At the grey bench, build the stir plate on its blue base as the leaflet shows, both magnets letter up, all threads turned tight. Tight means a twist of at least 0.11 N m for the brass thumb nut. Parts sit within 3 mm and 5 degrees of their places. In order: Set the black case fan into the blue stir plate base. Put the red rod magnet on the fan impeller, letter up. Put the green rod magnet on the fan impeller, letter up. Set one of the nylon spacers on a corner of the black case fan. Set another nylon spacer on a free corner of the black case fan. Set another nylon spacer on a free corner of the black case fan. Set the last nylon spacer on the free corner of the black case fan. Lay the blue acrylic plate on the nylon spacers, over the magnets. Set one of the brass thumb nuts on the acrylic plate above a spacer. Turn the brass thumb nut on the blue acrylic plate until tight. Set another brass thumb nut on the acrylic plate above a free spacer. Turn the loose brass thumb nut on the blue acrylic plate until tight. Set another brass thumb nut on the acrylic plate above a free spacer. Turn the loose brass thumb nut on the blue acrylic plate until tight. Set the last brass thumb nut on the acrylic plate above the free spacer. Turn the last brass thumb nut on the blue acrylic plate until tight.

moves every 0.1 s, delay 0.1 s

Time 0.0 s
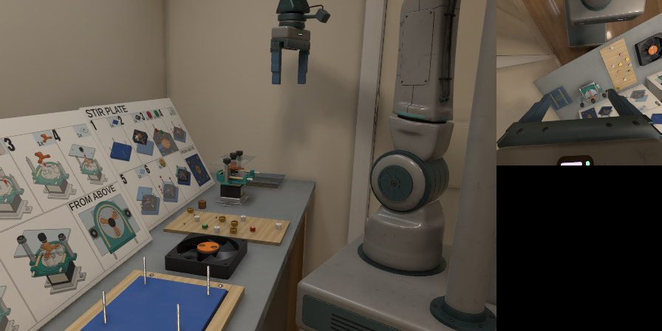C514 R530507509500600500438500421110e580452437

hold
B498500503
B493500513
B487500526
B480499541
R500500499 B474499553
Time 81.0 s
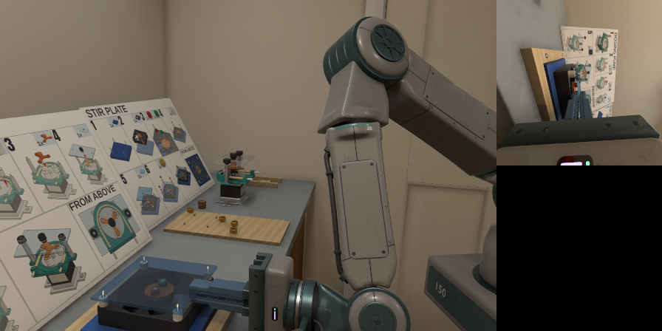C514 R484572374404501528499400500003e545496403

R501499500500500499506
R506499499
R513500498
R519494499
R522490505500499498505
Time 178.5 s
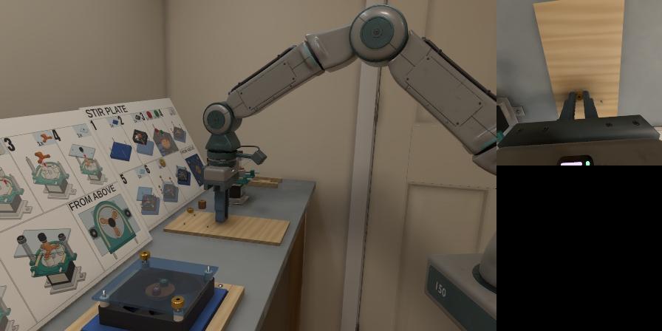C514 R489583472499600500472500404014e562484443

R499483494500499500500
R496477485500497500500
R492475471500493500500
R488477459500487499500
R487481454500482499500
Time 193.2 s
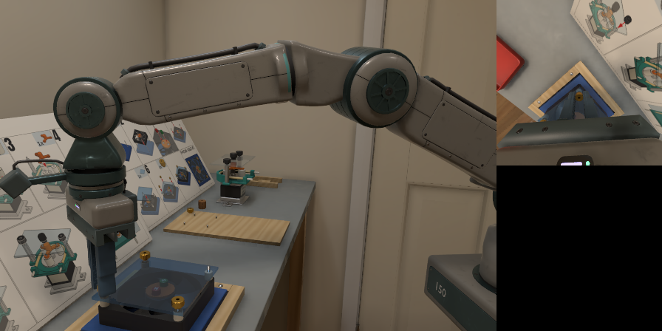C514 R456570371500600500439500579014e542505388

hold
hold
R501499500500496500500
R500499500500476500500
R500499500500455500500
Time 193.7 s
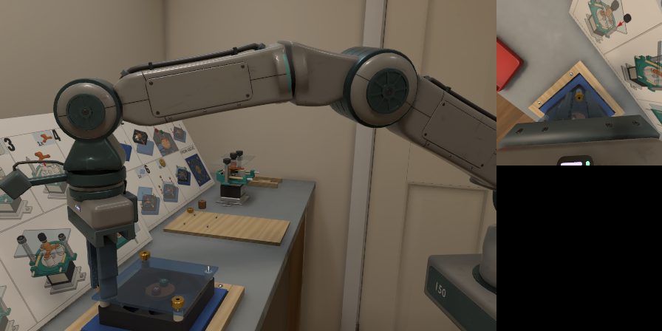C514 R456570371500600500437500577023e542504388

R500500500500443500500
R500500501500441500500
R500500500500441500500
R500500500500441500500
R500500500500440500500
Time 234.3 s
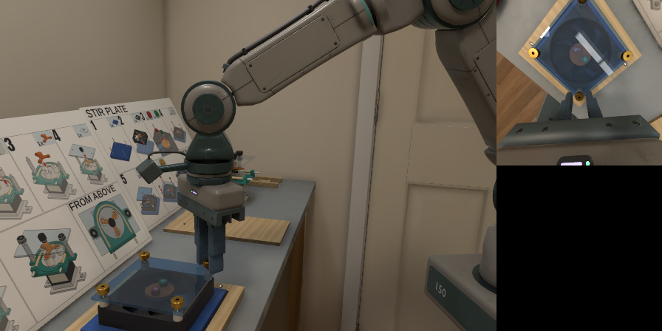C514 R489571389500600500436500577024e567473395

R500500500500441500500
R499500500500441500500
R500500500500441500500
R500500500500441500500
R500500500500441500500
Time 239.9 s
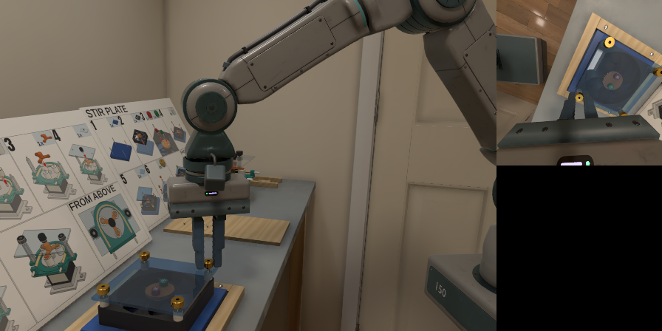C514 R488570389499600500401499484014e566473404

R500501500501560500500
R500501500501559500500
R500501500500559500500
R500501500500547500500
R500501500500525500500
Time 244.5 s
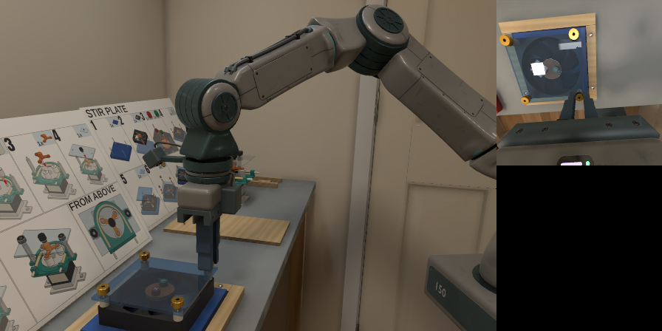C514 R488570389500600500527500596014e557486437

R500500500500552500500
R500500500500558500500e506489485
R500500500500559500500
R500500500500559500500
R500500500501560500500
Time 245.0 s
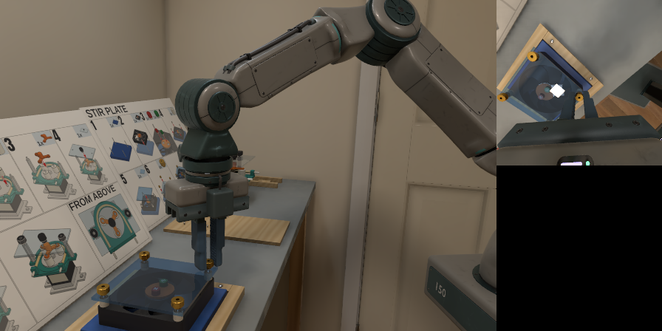C514 R488570389500600500589500545014e560481430

R500500500501560499500
R500500500500559499500e504493485
R500500500500559500500
R500500500500559500500
R500501500500559500500
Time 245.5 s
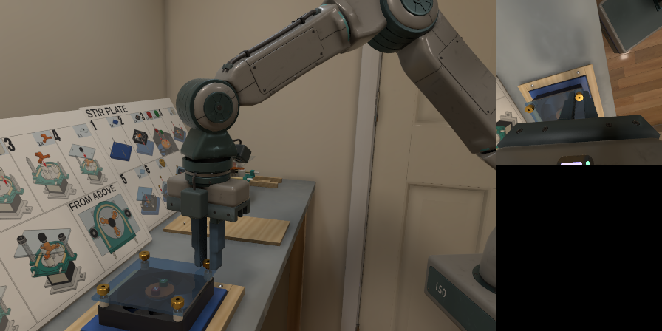C514 R488570389500600500584500445014e562477421

R500501500500559500500
R500501500500560499500e503496486
R500501500500560499500
R500501500500559499500
R500501500501559500500
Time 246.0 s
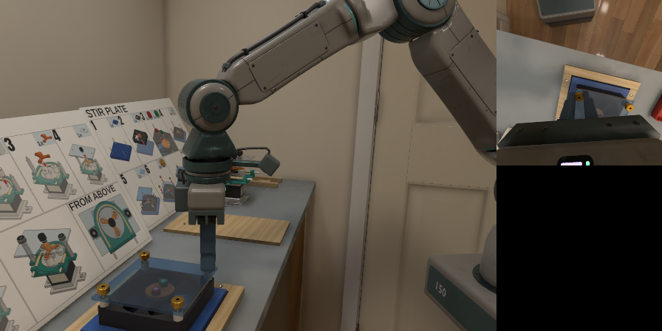C514 R488570389500600500494500400014e564474413

R500501500501559500500
R500501500500559500500
R500501500500559500500e502499488
R500501500500560500500
R500501500500560500500
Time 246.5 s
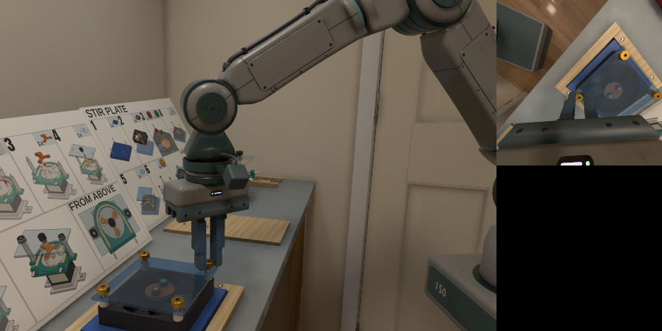C514 R488570389500600500411500454014e566473405

R500501500500559499500
R500501500500559499500
R500501500500559499500
R500501500501559500500
R500501500501547500500
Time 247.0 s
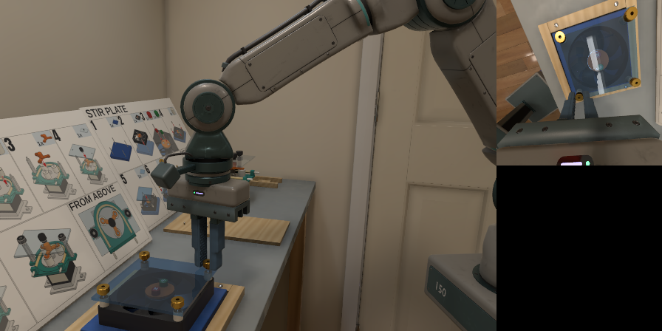C514 R488570389500600499416500554014e567473398

R500501500500525500500
R500501500500507500510
R500501500500500500509
hold
hold
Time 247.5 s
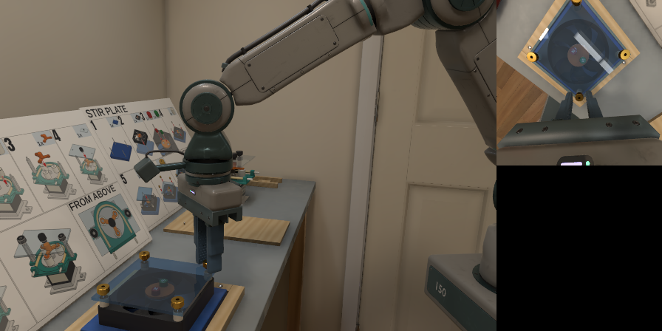C514 R488571389500600500446500584024e567473394

R500500500500487500500
R500500500500465500500e498499512
R500499500500448500500
R500499501500442500500
R500500500500441500500
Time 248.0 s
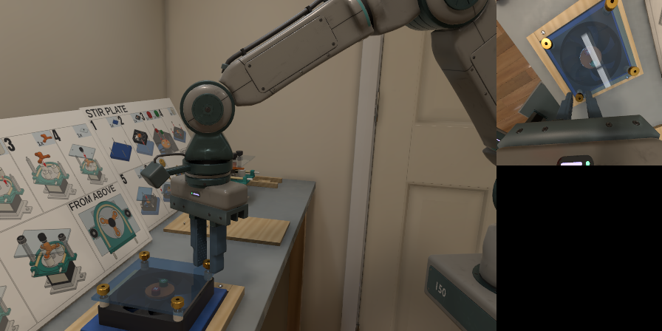C514 R488571389500600500417500556023e566473398

R500500500500441500500
R500500500499441500500
R500500500499441500500
R500500500500440500500
R500500500500440500500e497503518
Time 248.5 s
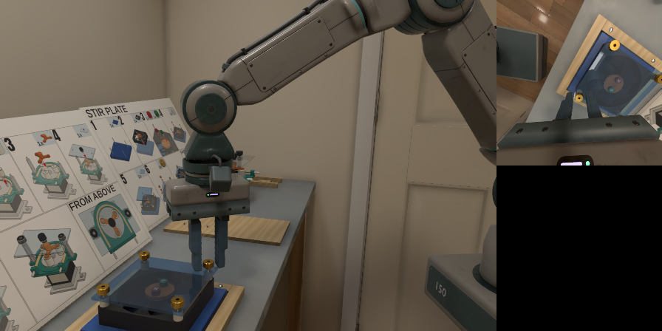C514 R488571389500600500410500456023e565473405

R500500500500441500500
R500500501500441500500
R500499500500441500500
R500500500500441500500
R500500500499441500500
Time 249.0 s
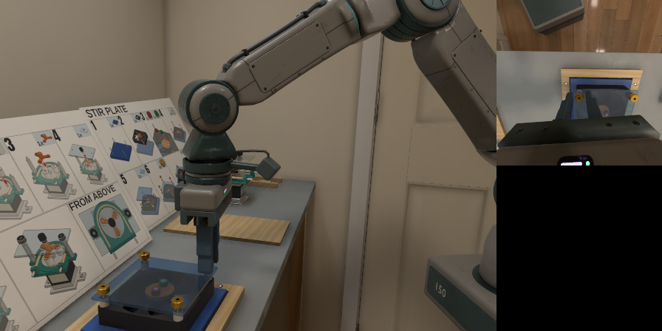C514 R488571389500600500493500400023e564474413

R501500499500440500500
R501500500500441500500e495506519
R500500500500441500500
R499500501500441500500
R500500500500440500500
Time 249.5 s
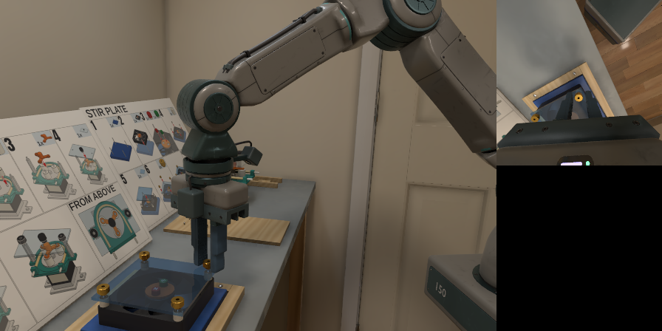C514 R488571389500600500583500444023e562477422

R500499500500441500500
R500500500499441500500
R500500500500441500500
R500500500500441500500e493512519
R500500500500441500500
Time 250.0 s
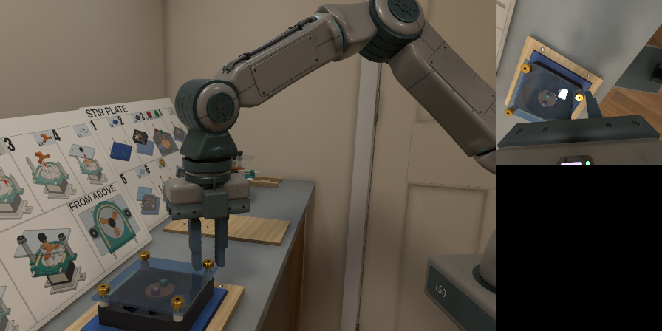C514 R488571389500600500590500543023e560481430

R500500500499441500500
R500500500499453500500
R500500500500475500500
hold
hold
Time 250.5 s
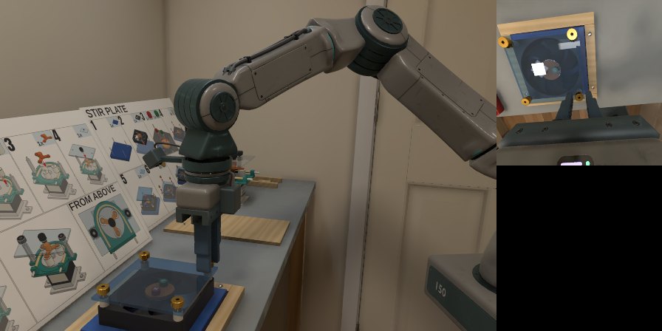C514 R488571389500600500528500596023e557486437

hold
R500499500500500500476
hold
hold
hold
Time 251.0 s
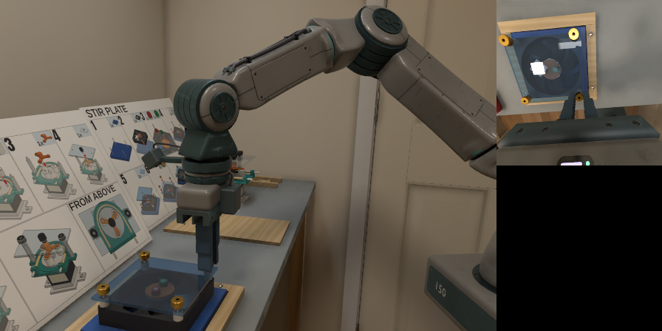C514 R488571389500600500527500596014e557486437

R500500500500513500500
R500500500500535500500
R500500500500552500500e506489488
R500500500500558500500
R500500500500559500500
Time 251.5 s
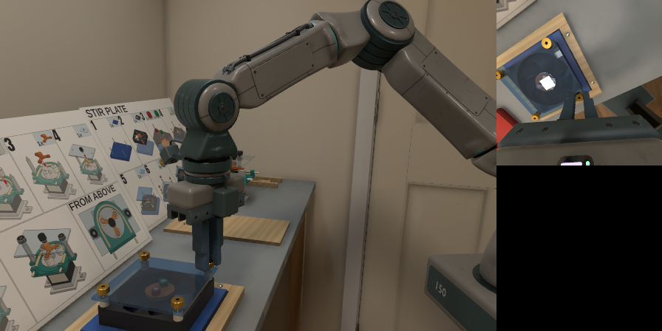C514 R488571389500600500571500570014e558484434

R500500500501559500500
R500500500501559500500
R500500500501560500500
R500500500500560500500e505493485
R500500500500559500500
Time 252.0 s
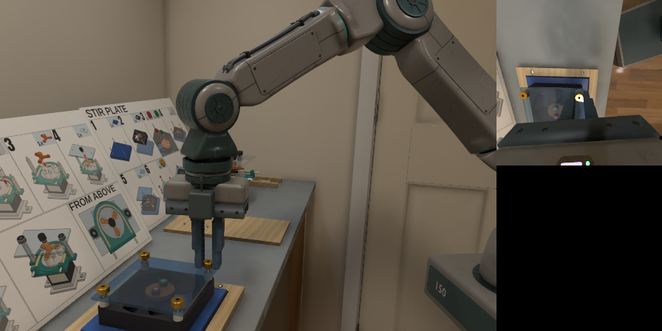C514 R488571389500600500596500474014e561478424

R500500500500559500500
R500501500500559499500
R500501500500559499500
R500501500500559499500
R500501500501560500500
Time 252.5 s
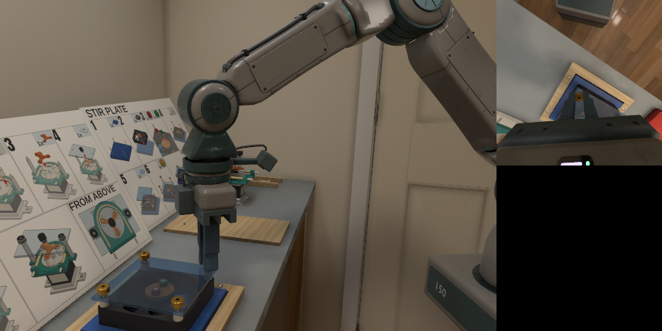C514 R488571389500600499526500403014e563475416

R500501500501560500500e503497487
R500501500500559500500
R500501500500559500500
R500501500500559500500
R500501500500559500500
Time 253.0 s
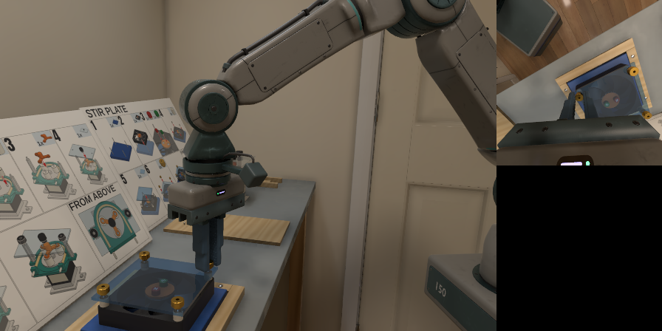C514 R488571389500600500429500429014e565473409

R500501500500559500500
R500501500500560499500
R500501500500560499500
R500501500500559500500
R500501500501559500500
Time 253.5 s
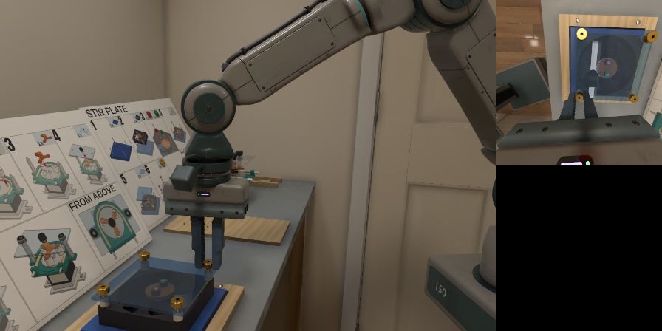C514 R488571389500600500403500526014e566473401

R500501500501559500500e502501488
R500501500500547500500
R500501500500525500500
R500501500500507500510
hold
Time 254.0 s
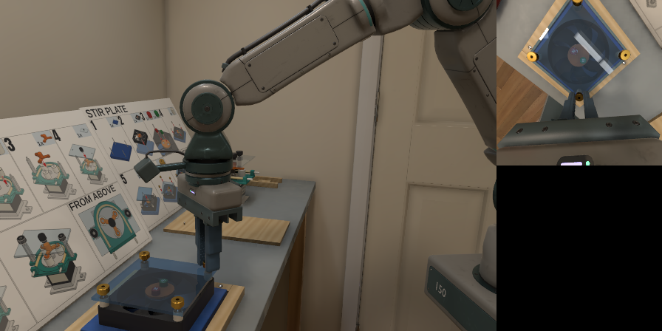C514 R488571389500600500447500585014e567473395

hold
hold
R500500501500487500500
R500500500500465500500
R500499500500448500500
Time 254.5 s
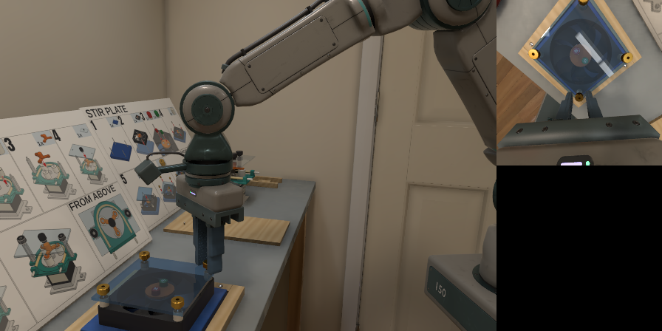C514 R488571389500600500436500577024e567473396

R500499500500442500500
R500500500500441500500
R500500500500441500500
R500500500500441500500
R500500500499440500500
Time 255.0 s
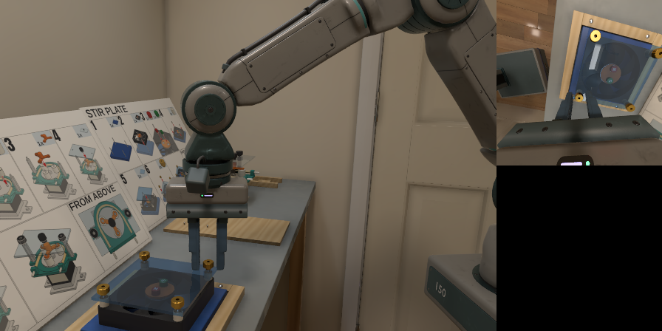C514 R488571389500600500401500486024e566473402

R500500500499440500500
R500500501500441500500e496502518
R501500500500441500500
R500500500500441500500
R500500500500441500500
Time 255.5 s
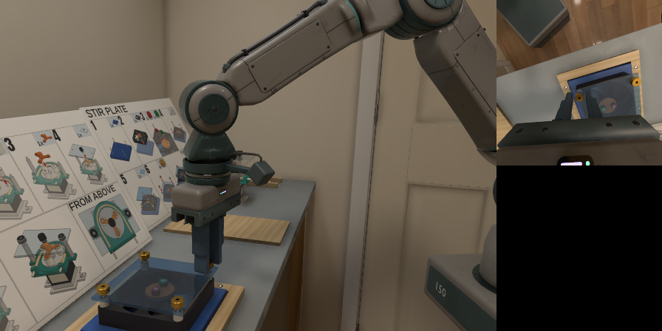C514 R488571389500600500463500407024e565474410

R500500500500441500500
R500500500500441500500
R500499500500441500500
R500500500500440500500e495506519
R500500500500440500500
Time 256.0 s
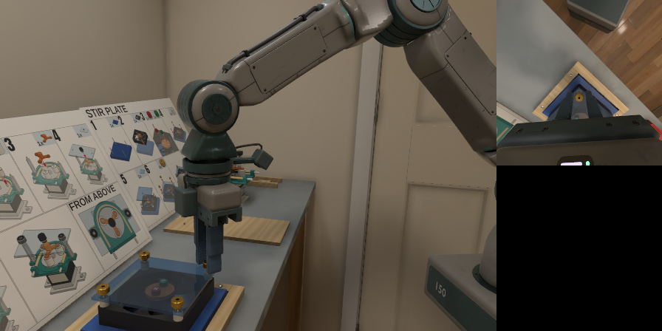C514 R488571389500600500561500421024e563475417

R500500500499441500500
R500500500500441500500
R500500500500441500500
R500500500500441500500
R500499500500441500500e495511519
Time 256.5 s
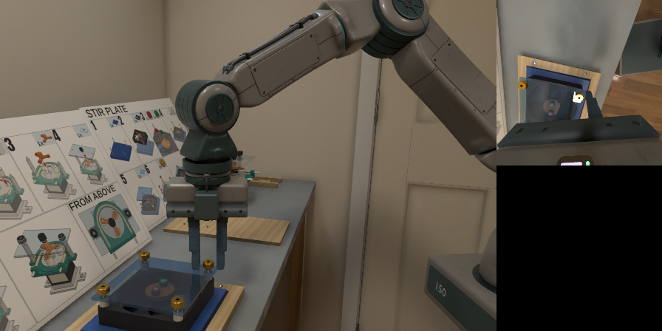C514 R488571389500600500599500514024e560479426

R501500500500441500500
R500500500499441500500
R500500500499440500500
R500500501500453500500
R500500500500475500500
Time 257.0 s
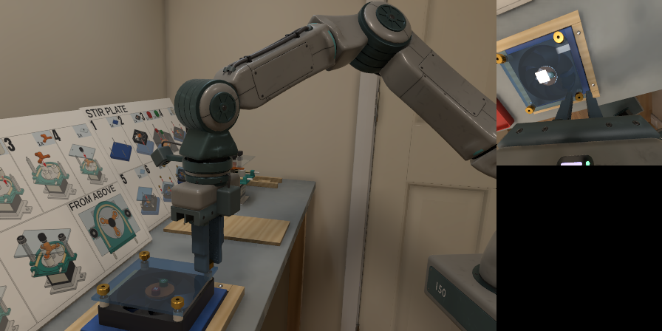C514 R488571389500600500539500592024e558485435

hold
hold
hold
R500500500500501500475
hold
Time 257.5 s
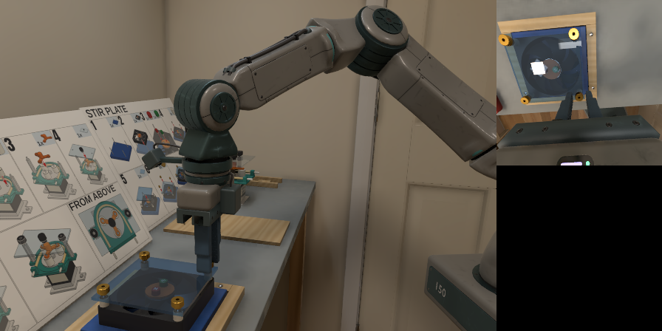C514 R488571389500600500527500596019e557486437

hold
hold
R500500500500512500500
R500500500500534500500
R500500500500552500500e505490488
R500500500501559500500
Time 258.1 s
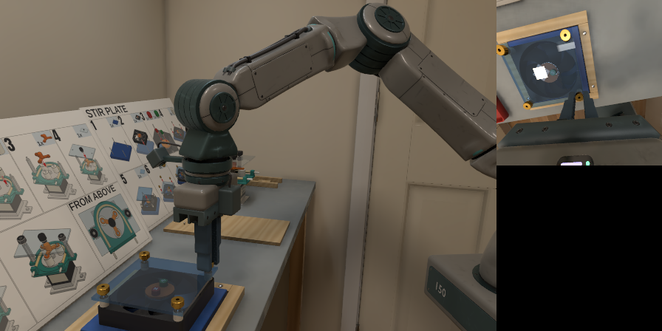C514 R488571389500600500546500589014e558485435

R500500500501559500500
R500500500501559500500
R500501500500559500500
R500501500500560500500
R500501500500560499500e504493485
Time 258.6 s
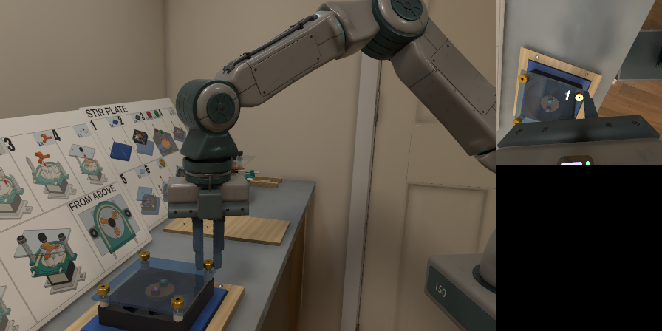C514 R488571389500600500600500505014e561479427

R500501500500559499500
R500501500500559499500
R500501500501559499500
R500501500501559499500
R500501500500559500500
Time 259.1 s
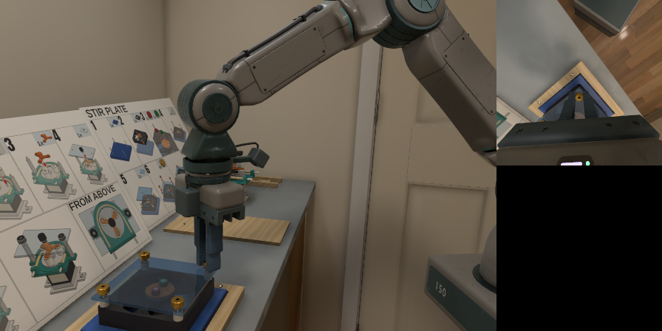C514 R488571389500600500554500416014e563475418

R500501500500559500500e504497487
R500501500500559500500
R500501500500560499500
R500501500500560500500
R500501500501559500500
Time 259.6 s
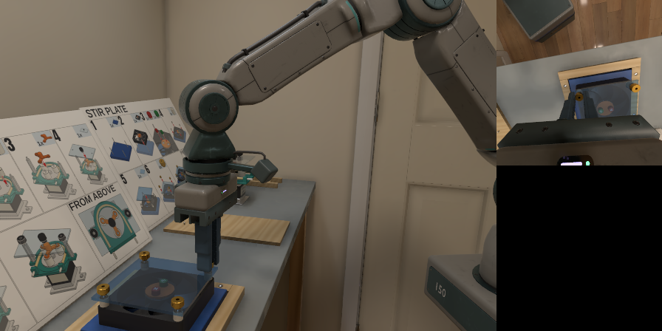C514 R488571389500600500455499411014e565474410

R500501500501559500500
R500501500500559499500
R500501500500559500500e502499488
R500501500500559500500
R500501500500560500500
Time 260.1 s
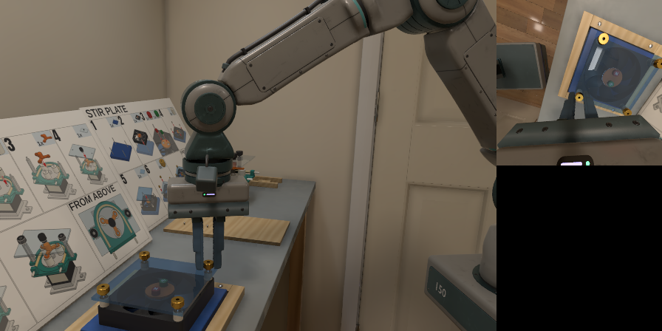C514 R488571389500600500400500494014e566473402

R500501500500560500500
R500501500500559499500
R500501500500546499500
R500501500501524500500
R500501500501507500510
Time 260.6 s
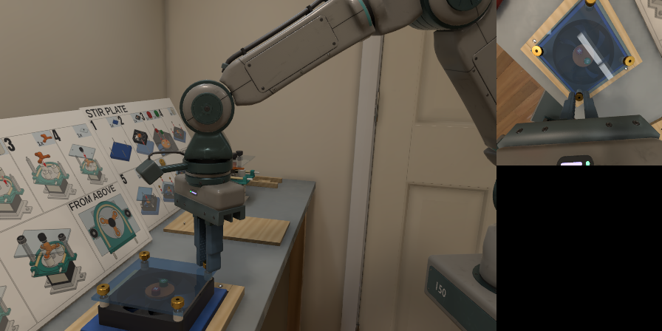C514 R488571389500600500441500581014e567473395

R500501500500501500509
hold
hold
R500500500500487500500
R500500500500465500500
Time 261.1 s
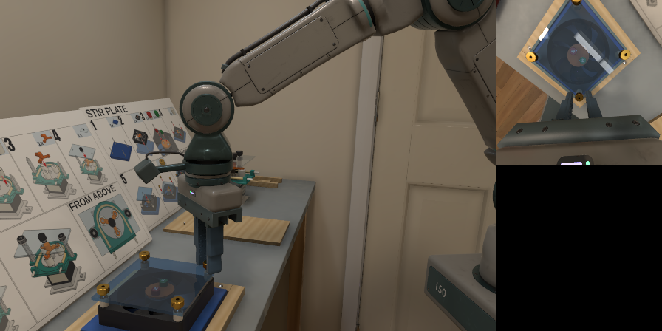C514 R488571389500600500446500584023e567473394

R500500500500448500500
R500499501500441500500e497499518
R500500500500441500500
R500500501500441500500
R500500500500441500500
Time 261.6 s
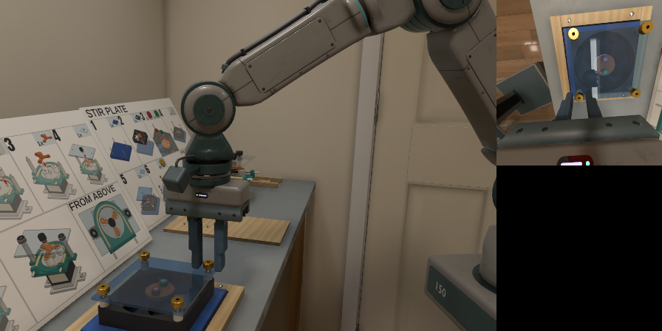C514 R488571389500600500402500517023e566473401

R500499500499440500500
R500500500499440500500
R500500500500441500500
R500500500500441500500
R500500500500441500500e496503518
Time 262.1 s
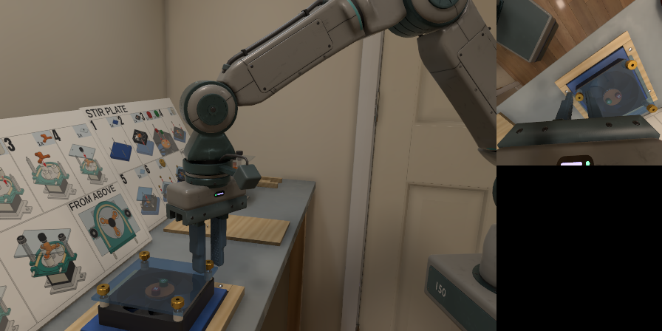C514 R488571389500600500436500423023e565473408

R500500500500441500500
R500500500500441500500
R500500500500441500500
R500500500500441500500
R501500500499440500500
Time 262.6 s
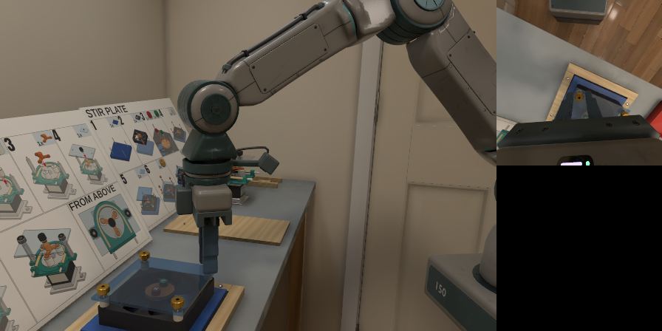C514 R488571389500600500534500406023e563475416

R501499500499440500500
R500500500500441500500e495508519
R499500500500441500500
R500500500500441500500
R500500500500441500500
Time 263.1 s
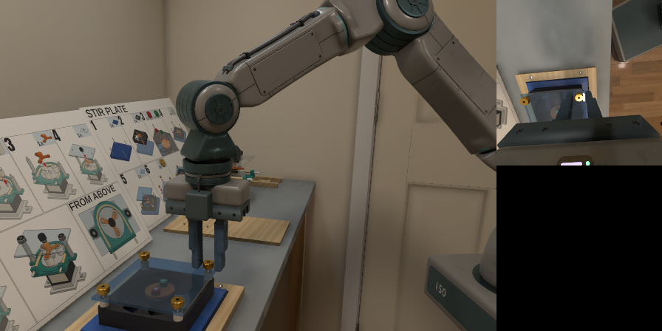C514 R488571389500600500598500482023e561478425

R501500500500441500500
R500500500500441500500
R500500501499441500500e494513520
R500500500499440500500
R500500500500453500500
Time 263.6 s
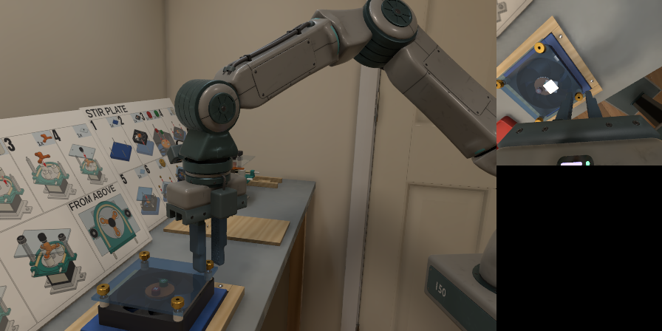C514 R488571389500600500565500576023e558483434

R500500499500475501500
hold
hold
hold
R500499500500501500476
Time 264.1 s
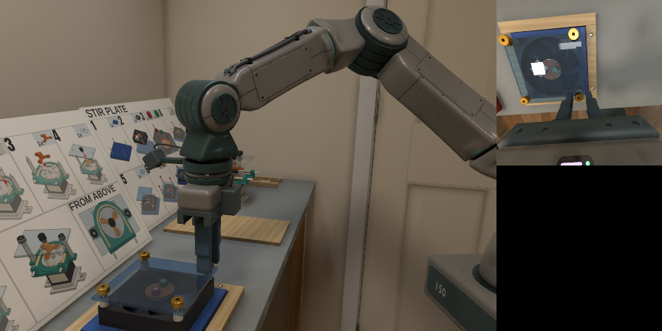C514 R488571389500600500527500596023e557486437

hold
hold
hold
R500500500500512500500
R500500500500534500500
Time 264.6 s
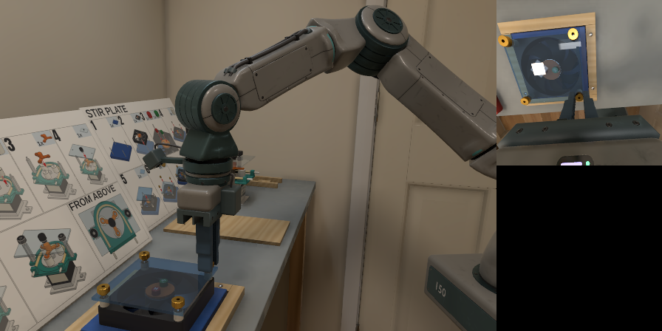C514 R488571389500600500528500596014e557486437

R500500500500552499500e505490487
R500500500500558499500
R500500500500559500500
R500500500501559500500
R500500500501559499500
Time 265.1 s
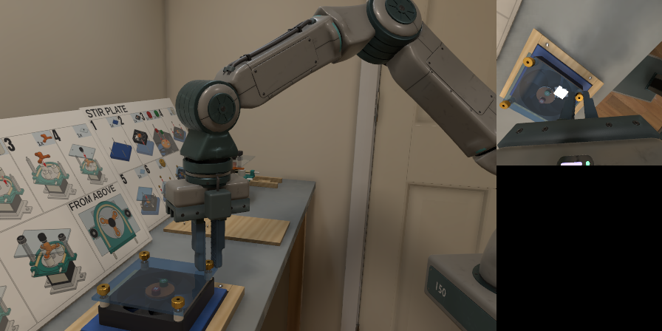C514 R488571389500600499593501536014e560481431

R500500500500559499500e504493484
R500500500500559500500
R500500500500559500500
R500500500501559499500
R500500500501559499500
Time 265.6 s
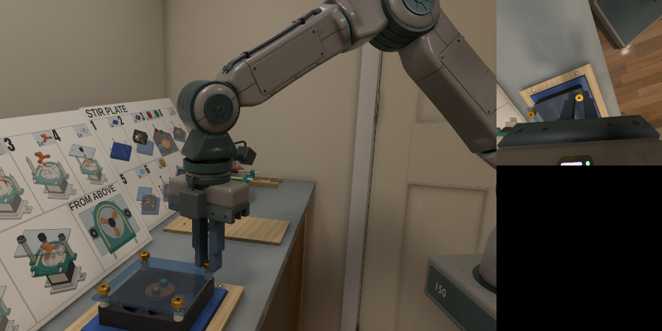C514 R488571389500600499578500438014e562477422

R500500500500559500500e503495486
R500500500500559500500
R500500500500559500500
R500501500500559500500
R500501500500559500500
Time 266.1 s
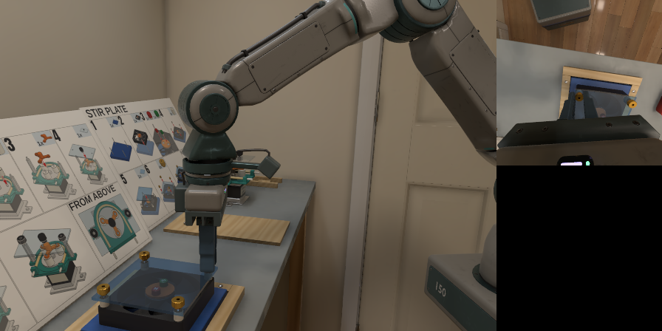C514 R488571389500600500486500401014e564474413

R500501500501559500500
R500501500500559500500
R500501500500559499500
R500501500500559499500e502500488
R500501500500559500500
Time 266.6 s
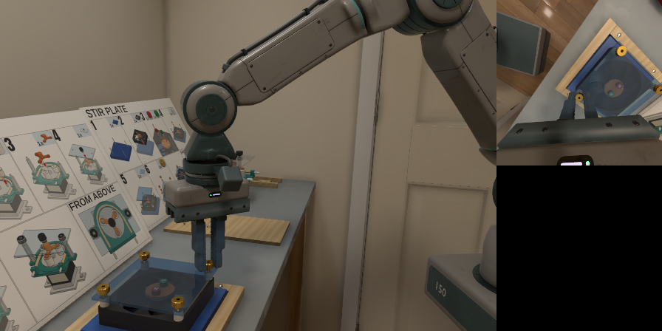C514 R488571389500600500407500462014e565473405

R500501500501559500500
R500501500501559500500
R500501500500560500500
R500501501500560500500
R500501501500547500500
